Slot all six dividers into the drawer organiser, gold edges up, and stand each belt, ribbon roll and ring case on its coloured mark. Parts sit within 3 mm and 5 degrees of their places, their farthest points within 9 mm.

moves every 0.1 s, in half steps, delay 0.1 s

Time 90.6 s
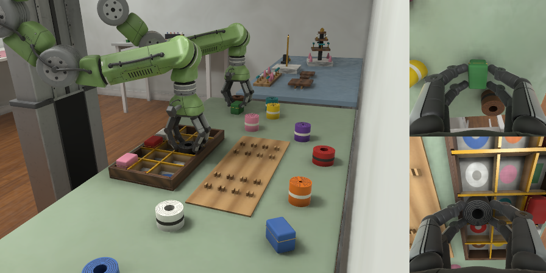C522 R487599477500600500409500541044t519470647i518530647m482529647r482471647e410539470 L531600578500600501414499551034t518525647i518475647m482474646r482525646e455541562

R497494498t500498500i500502500m500502500r500498500 L497496501
R496478495t500491500i500509500m500510500r500491500 L498486499t500496498i500505498m500504499
R494462490m500509500 L498470496t500490497i500513496m500511497r500489497
R491464472t500494500i500506500m500507500 L495444481t500485495i500520493m500519494r500482494e499492497
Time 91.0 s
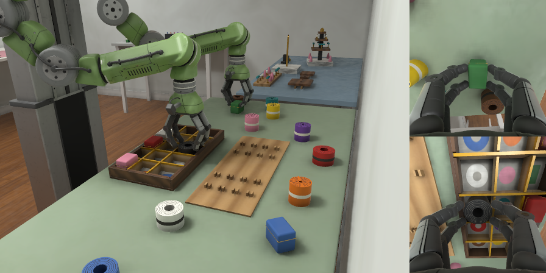C522 R487595476500600500409500541057t519463647i518537647m482536647r482465647e410538470 L531598578500600501414499550032t518524646i518476646m482476646r482524647e455540562

R485476450 L493426461t500485495i500521493m500520493r500480493e497488494
R479488425 L488434433500498500500r500481493
R473496408 L483458409
R469500394 L475482393500496500500
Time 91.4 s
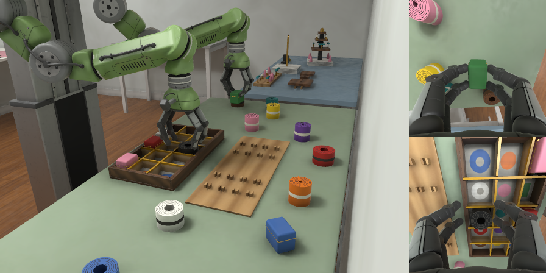C522 R484592462500600501409500541061t519462647i518538647m482538647r482462647e407536469 L529586566500600501413499550030t518523646i518476646m482477646r482523646e453537560

R469500390 L471492386
R469500390 L465498385497498501500
R469500390 L461500385497498501500
R469498390 L454502388497496501500
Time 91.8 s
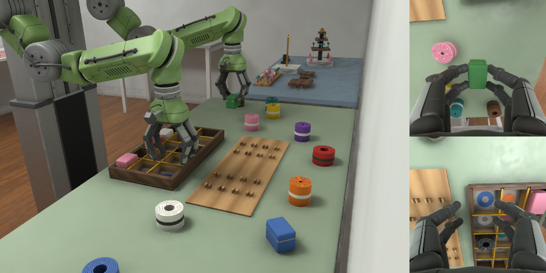C522 R478592440500600501409500541061t519462647i518538647m482538647r482462647e406535467 L523585543501600502412500548030t518523646i518476646m482477646r482523646e448536558

R469498390 L449500392
R469500390 L444498393497498501500
R470500388 L439500395497498501500e490498497
R469500390 L432500398e492500498
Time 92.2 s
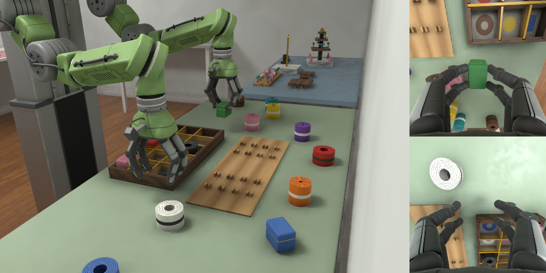C522 R472592417500600501409500541061t519462647i518538647m482538647r482462647e410534463 L512585521501600501411500546030t518523646i518476646m482477646r482523646e445534557

R469498390 L427500402497496501500e493500496
R469498390 L422498408
R469498390 L417500412
R471496391 L412500416499498502500
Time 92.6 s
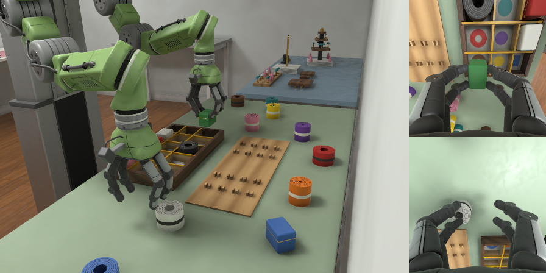C522 R466592394500600501409500541061t519462647i518538647m482538647r482462647e416533452 L497585502501600501411501545030t518523646i518476646m482477646r482523646e444533557

R470498392 L409500422499496502500
R470498392 L406500427
R471498395 L401500431497498501500
R473496403 L398498433497498501500
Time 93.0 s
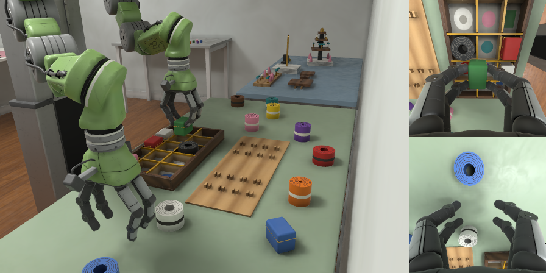C522 R460592372500600501409500541061t519462647i518538647m482538647r482462647e420529437 L478585486501600501410501543030t518523646i518476646m482477646r482523646e444532555

R478496418 L396498440499496502500
R485496443 L403498448
R491496467 L415500460498498503500
R495498488 L439504474496498502500
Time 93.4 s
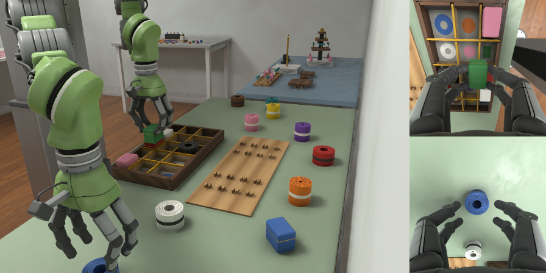C522 R456592358500600501409500541061t519462647i518538647m482538647r482462647e422525427 L459585475501600501409501541030t518523646i518476646m482477646r482523646e443530550

L461506487e497506489
R500496504498502499500 L481504493e500508493
hold
R499498502
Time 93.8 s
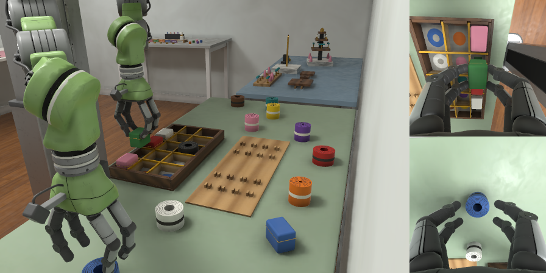C522 R456592358501600500409500541061t519462647i518538647m482538647r482462647e422526427 L454586473501600500409501541030t518523646i518476646m482477646r482523646e443531549

hold
hold
hold
R500496504 L499500506
R501496505 L500500507
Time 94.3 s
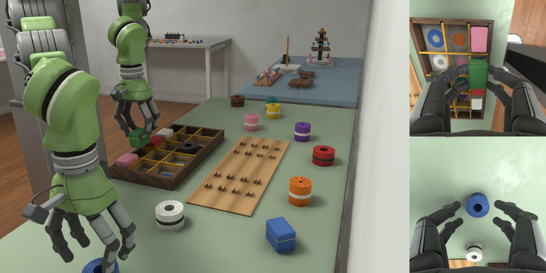C522 R456592358501600500409500541061t519462647i518538647m482538647r482462647e422526427 L454586473500600500409500541030t518523646i518476646m482477646r482523646e443531549

hold
hold
hold
R498510503t500502500i500498500m500498500r500502500 L499510502
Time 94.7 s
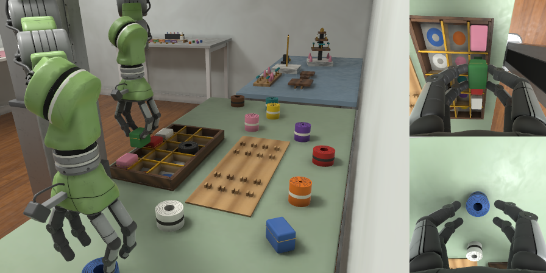C522 R456592358501600500409500541061t519462647i518538647m482538647r482462647e422526427 L454586473500600500409500540030t518523646i518476646m482477646r482523646e443531549

R499522506499500502500t500503499i500496499m500496499r500504499 L499524502500502500500
R500532504t500508499i500489498m500489498r500511498e503500499 L499534502
R501532503t500502500i500497500m500498500r500502500e504502498 L499538502e501504498
R499526502i500501501m500501501r500499501 L499540502
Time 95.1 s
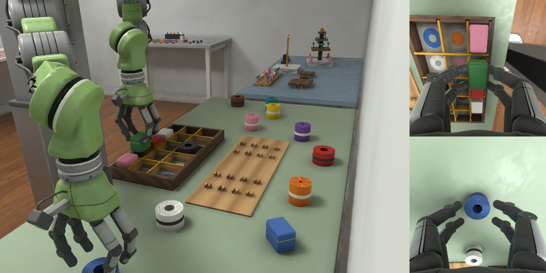C522 R456597359500600500409500541050t519467646i518532646m482532646r482468646e422527427 L454591473500600500409500541030t518523646i518476646m482477646r482523646e443532549

R498516503i500504501 L498538503
R498506503e500500500 L498526503e500520500
Rt500499500m500501500 L498514503
hold
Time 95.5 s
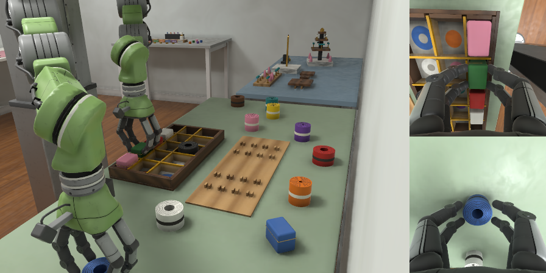C522 R456600359500600500409500542054t519465646i518535647m482535647r482465647e422527427 L454599473500600500409500541030t518523646i518476646m482477646r482523646e443535549

hold
hold
Rt500503500i500497500m500497500r500503500 Lt500490497i500515496m500515495r500486495
R499500502t500505500i500495500m500495500r500505500 Lt500497499i500505499m500505499r500495499
Ri500495500m500495500r500505500 Lt500501500i500499500m500499500r500501500
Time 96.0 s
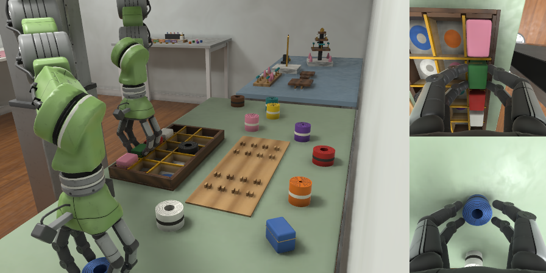C522 R456600359500600500409500541051t519467646i518533647m482533647r482467647e422527427 L454599473500600500409500541031t518523646i518476646m482476646r482523646e443535549

Rt500505500i500494500m500495500r500505500 Lt500501500i500499500m500499500r500501500
Rt500505500i500494500m500495500r500506500 L499496502t500502500i500498500m500498500r500502500
Rt500505500i500494500m500495500r500506500 L501492503t500502500i500498500m500498500r500502500
Rt500502500i500496499m500496499r500504499 L500478504t500506500i500495500m500495500r500505500
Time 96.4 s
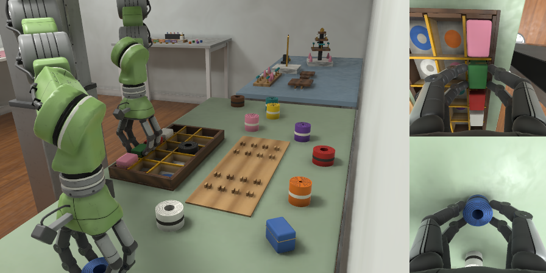C522 R456601359500600500409500541042t519471647i518529647m482529647r482471647e422527427 L454598473500600500409500541036t518526646i518474647m482474646r482526646e443535549

R501494503t500507498i500488497m500488497r500511497 L503464506t500506500i500494500m500494500r500506500
R500478504t500512496i500480493m500480494r500519494 L513464517500506500500t500505500
R501458510t500514495i500479493m500479493r500521493 L529476530500512500500
R505440528 L547490550500520500500r500502500
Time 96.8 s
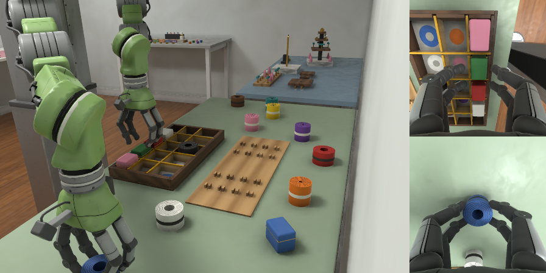C522 R457597359500600500409500541039t519472646i518527646m482527646r482473647e422527428 L457592476500600500411500545047t518532647i518468647m482468647r482531646e443533552

R509436552 L563496567500526500500
R515454578m500481494 L575498578500530500500
R519478599 L580500581501532498500
R521494612 L582500582501532498500
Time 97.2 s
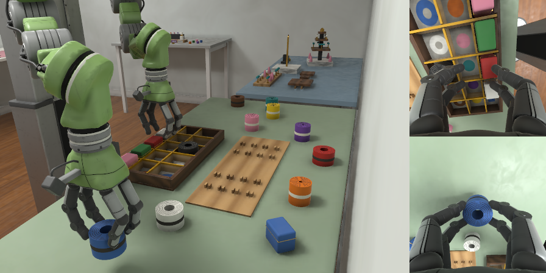C522 R460588373500600499409500541039t519473646i518527646m482527646r482473646e419528439 L472591490499600499421500562048t518532646i518468647m482468647r482532646e441534561

R520498616 L582500582501534498500
R521502619 L581500580501534498500
R521502619 L581500580501534498500
R522500617502498501500 L583500581502532497500
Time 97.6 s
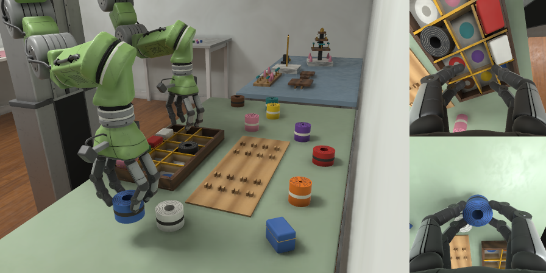C522 R464588396500600499409500541039t519473646i518527646m482527646r482473646e414531455 L488591506499600499438500579048t518532646i518468647m482468647r482532646e437535564

R524500618 L583500583502532497500
R523500620 L582500582501534498500
R521500619 L582500582501534498500
R521500619 L583500581501534498500
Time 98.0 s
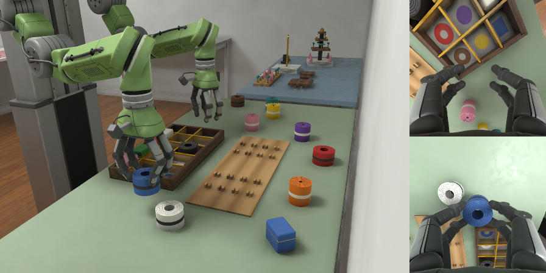C522 R469587419499600499409500541039t519473646i518527646m482527646r482473646e407533465 L505592523499600499458501591048t518532646i518468647m482468647r482532646e439537561

R522502617 L583498581504532498500
R518502608 L583498581504532498500
R516504592503500499500 L583500581501534498500
R510510566 L583500581501534498500
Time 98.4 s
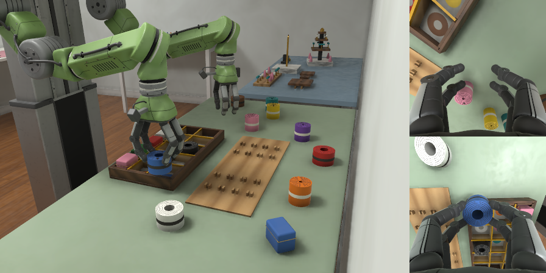C522 R473588441500600499409500541039t519473646i518527646m482527646r482473646e402534469 L522592539499600499480501598048t518532646i518468647m482468647r482532646e448539558

R505516542 L583498581501534498500
R502510520 L583498581501534498500
L583498581501532498500
R499500502 L581498580504532498500
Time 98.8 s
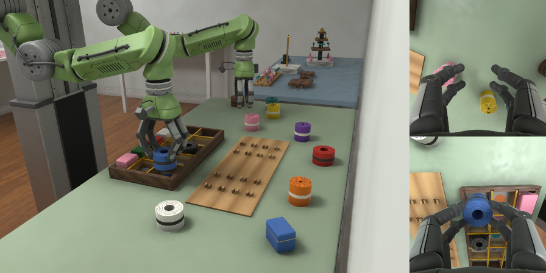C522 R474590446500600500409500541039t519473646i518527646m482527646r482473646e401535469 L538592555499600499504501600048t518532646i518468647m482468647r482532646e463539559

R497500501 L583496581504534498500
L584496579501534498500
L582496578501532498500
L574498571501530498500
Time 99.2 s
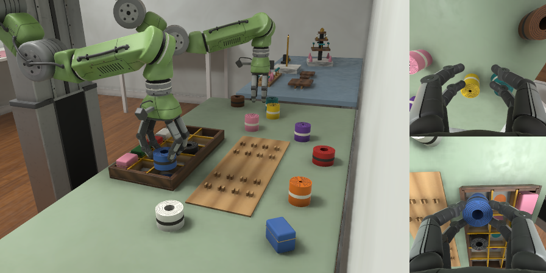C522 R474590446500600500409500541039t519473646i518527646m482527646r482473646e401535469 L555592572499600499527501596048t518532646i518468647m482468647r482532646e479535564

L563498560502526497500
L543498541502518497500
L525498524501510498500
L512498512501504498500
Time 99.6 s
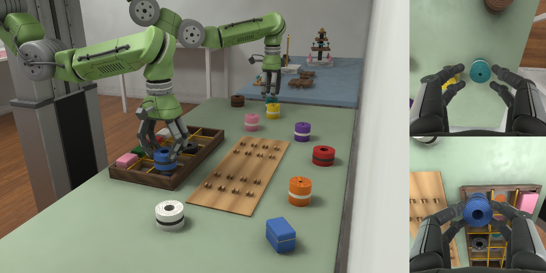C522 R474590446500600500409500541039t519473646i518527646m482527646r482473646e401535469 L565592581499600499540501592048t518532646i518468647m482468647r482532646e489532568

hold
hold
hold
hold
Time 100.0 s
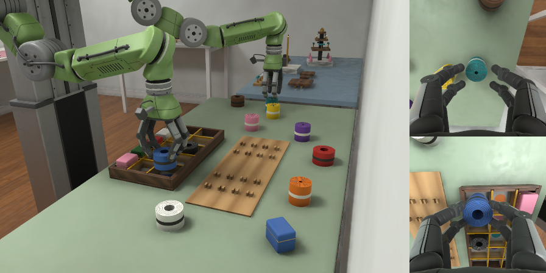C522 R474590446500600500409500541039t519473646i518527646m482527646r482473646e401535469 L566592582500600500540500592048t518532646i518468647m482468647r482532646e490531568

hold
R497500498 L498496496
L497496494
hold
hold
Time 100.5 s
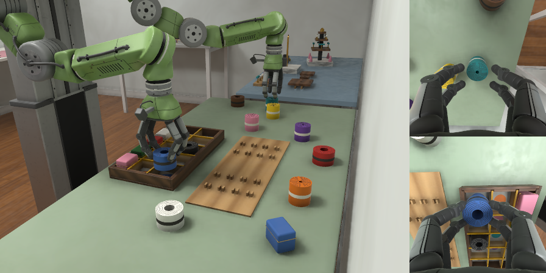C522 R474590446500600500409500541039t519473646i518527646m482527646r482473646e401535470 L566592581500600500540500592048t518532646i518468647m482468647r482532646e490531568

hold
R497504498e497492501 L497506501t500499500i500502500m500502500r500499500e500490500
R497512498501500498500 L496514500t500495499i500508499m500507499r500493499e500492500
R496522500 L496520500t500498500i500502500m500502500r500498500
R496530500 L496524500t500496499i500506499m500506499r500494499
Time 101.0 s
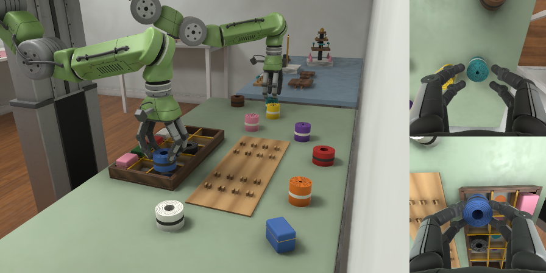C522 R474592446500600500409500541039t519473646i518527646m482527646r482473646e400535470 L565594581500600500540500592042t518530646i518471646m482471646r482530646e489531568

R498528499 L498516499t500501501i500498501m500498501r500501501
R498528499 L498512499i500498500
R498520499
R497514501
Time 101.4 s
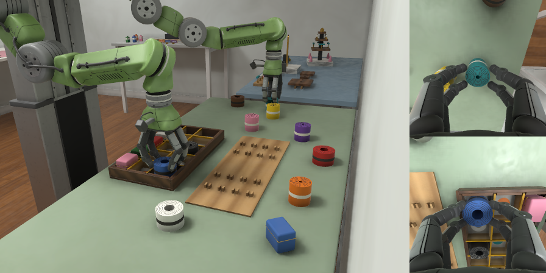C522 R474598446500600500409500541039t519473646i518527646m482527646r482473646e400537470 L566598581500600500540500592042t518530647i518471647m482471647r482529647e490531568

Li500499500
hold
hold
R497498498t499510498i501485496m501485496r501515496 L498500499t500496500i500502501m500504500r500497500
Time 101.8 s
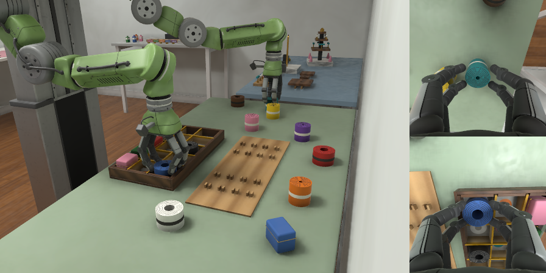C522 R474599446500600500409500541039t519473646i518527646m482527646r482473646e400537470 L565598581500600500540500592044t518530647i518470646m482470647r482529647e489531568

Rt500503499i500495499m500495499r500505499 L498502499t500494500i500505501m500506500r500494500
Rt500499500i500501500m500501500r500499500 Li500505500
R498498499t500499500i500501500m500501500r500499500 Lt500494500i500506500m500506500r500494500
Rt500498500i500502500m500502500r500499500 Lt500494500i500506500m500506500r500494500
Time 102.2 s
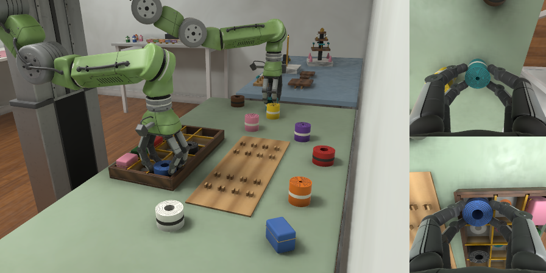C522 R474599446500600500409500541042t519471646i518529647m482529646r482471647e400537470 L566598581500600500540500592034t518524647i518474647m482475647r482524647e490531568

R498494499t500498500i500502500m500502500r500498500 Lt500499500i500502500m500501500r500498500
R498476499t500494500i500506500m500506500r500493500 Lt500494498i500508497m500509497r500492497
R499458495t500490500i500510500m500509500r500490500 L497494498t500489496i500516494m500517494r500485494
R502456480500496500500t500493500i500507500m500507500r500493500 L497472498t500484494i500522492m500523491r500479492
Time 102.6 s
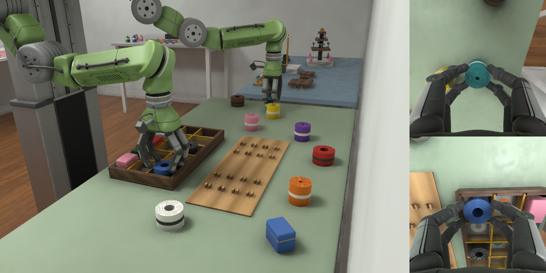C522 R474595446500600500409500541053t519466646i518534647m482534647r482466647e400536470 L565598581500600500540500592030t518523647i518476647m482477647r482522647e489531568

R504466461500494500500 L495448497i500520493m500521492
R512480435500490500500 L485428489500502500500t500486495
R516492412500488500500 L471422474
R521498396500486500500 L453442454500504500500
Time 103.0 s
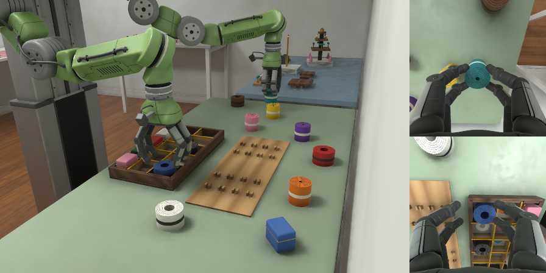C522 R476590434500600501406500535060t519462646i518538647m482538646r482462647e407534467 L563586579500600500541500591029t519522647i518477646m482478646r482522646e487530567

R520500389498484499500 L435468437500506500500
R520500389498484499500 L420490423499506502500
R520498389498484499500 L414496417499506502500
R522498390498484499500 L410500415501506503500
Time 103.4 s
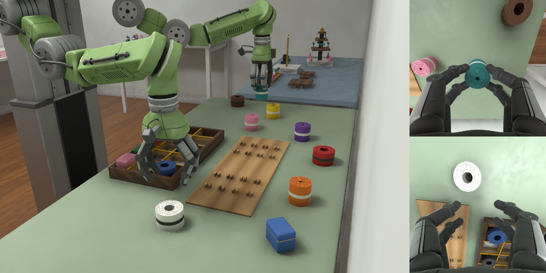C522 R481590411500600501403500524060t519462646i518538647m482538646r482462647e419532456 L549582565501600500544499590029t519522647i518477646m482478646r482522646e472533561

R522498390498484499500 L410500415499506502500
R522498390498484499500 L412500416499506502500
R523498389498484499500 L412500416499508502500
R523498389497484498500 L412502416499508502500
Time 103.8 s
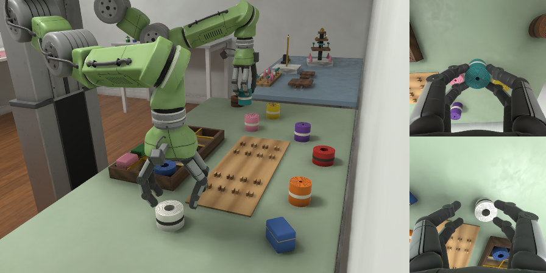C522 R486590389500600501401500513060t519462646i518538647m482538646r482462647e430527441 L531581548501600501548499588029t519522647i518477646m482478646r482522646e456534558

R523498393497484498500 L410502415498506503500
R520498405498486499500 L410500415498506503500
R518498421498488499500 L412500416499506502500
R514498444497492498500 L411502418499506502500
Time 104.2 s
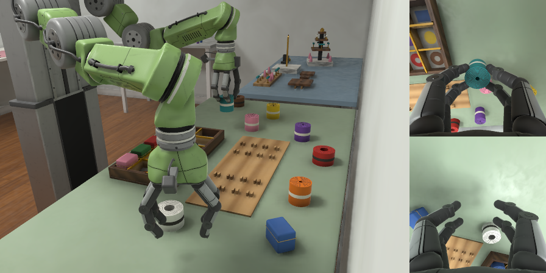C522 R490590369500600502400500503060t519462646i518538647m482538646r482462647e439518425 L514581530501600501552499585029t519522647i518477646m482478646r482522646e443533559

R508498466497494498500 L411502418499506502500
R503498488 L411500418497508501500
R501498498 L411500418497508501500
L411500418498506503500
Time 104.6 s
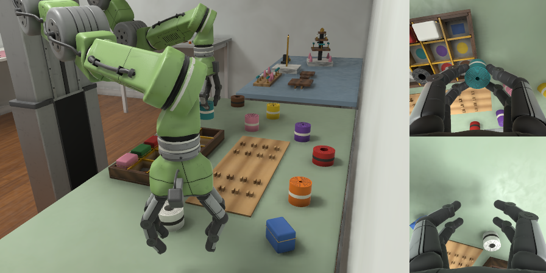C522 R491591364500600501400500500060t519462646i518538647m482538646r482462647e441516422 L497581513502600501556498583029t519522647i518477646m482478646r482522646e438531563

L411502418498506503500
L411502418499506502500
L411502418499506502500
L412500416499506502500
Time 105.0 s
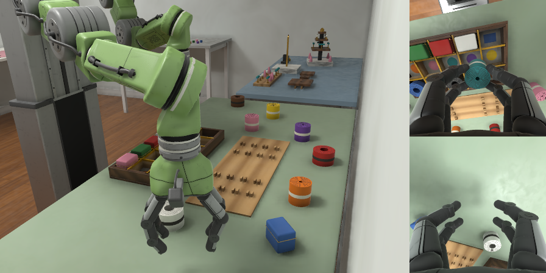C522 R491591364501600500400501500060t519462646i518538647m482538646r482462647e441516422 L479582496501600501559498581029t519522647i518477646m482478646r482522646e440530562

L413500419496506502500
L419498425496506502500
L429500435499506502500
L448500454499504502500
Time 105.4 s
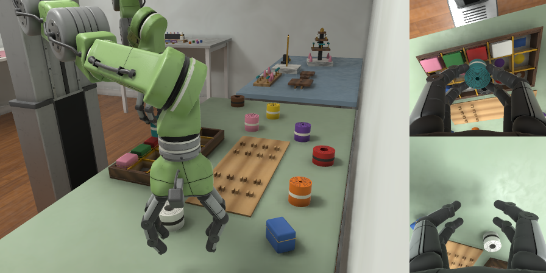C522 R491591364501600500400501500060t519462646i518538647m482538646r482462647e441516422 L463582481501600501563499578029t519522647i518477646m482478646r482522646e443528555

L468500472
L484498488
hold
hold
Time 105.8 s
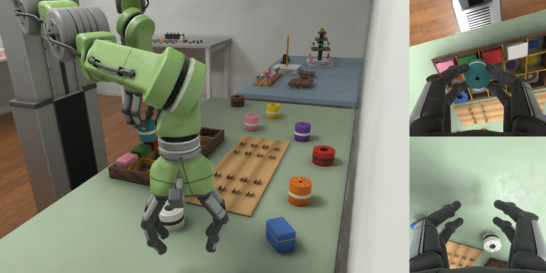C522 R491591364501600500400501500060t519462646i518538647m482538646r482462647e441516422 L459582477500600501563499578029t519522647i518477646m482478646r482522646e443528552

hold
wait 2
R498496503 L500500504
R499496506
hold
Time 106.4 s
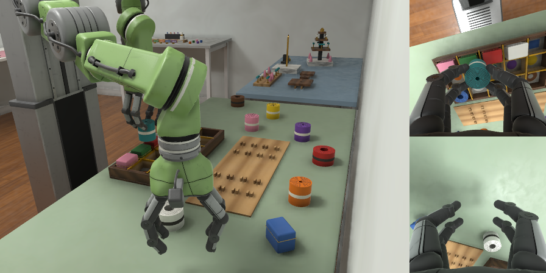C522 R491590364501600500400501500060t519462646i518538647m482538646r482462647e441516422 L459582477500600500563500578029t519522647i518477646m482478646r482522646e443528552

L500500504
Lt499486495i501520493m501520493r501481493
R499498502
L499498502i501520493m501520493r501481493 B501499505
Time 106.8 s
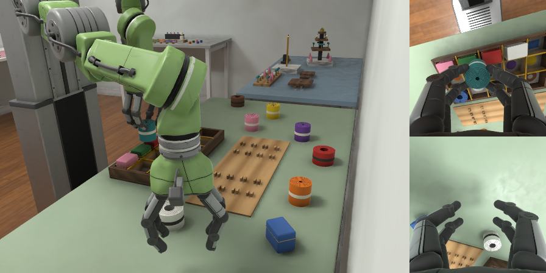C522 R491590364501600500400501500060t519462646i518538647m482538646r482462647e441516422 L459582477500600500563500578029t519522647i518477646m482478646r482522646e443528552

Li501520493m501520493r501481493 B504496518
Li501520493m501520493r501481493 B508491537
Li501520493m501520493r501481493 B511488553
Li501520493m501520493r501481493 B513486562
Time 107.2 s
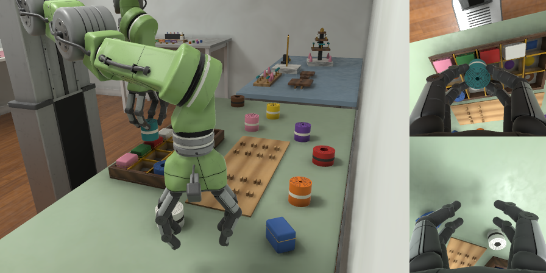C522 R503590368501600500400501493060t519462646i518538647m482538646r482462647e452516422 L463582479500600500558500582029t518522647i518477646m482477646r482522646e441528552

Li501520493m501520493r501481493 B514486563
Li501520493m501520493r501481493 B513487557
Li501520493m501520493r501481493 B509490543
Li501520493m501520493r501481493 B505494524
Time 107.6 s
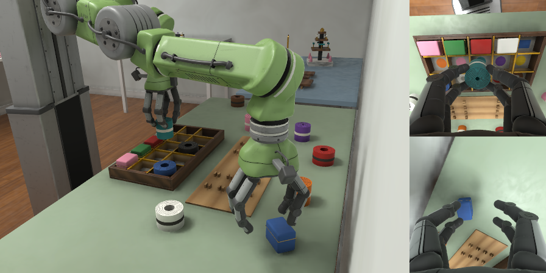C522 R531591379500600501403500477060t519462646i518538647m482538646r482462647e470516425 L473582482500600500543500590029t518522647i518477646m482477646r482522646e439528551

Li501520493m501520493r501481493
Li501520493m501520493r501481493
Li501520493m501520493r501481493
Li501520493m501520493r501481493
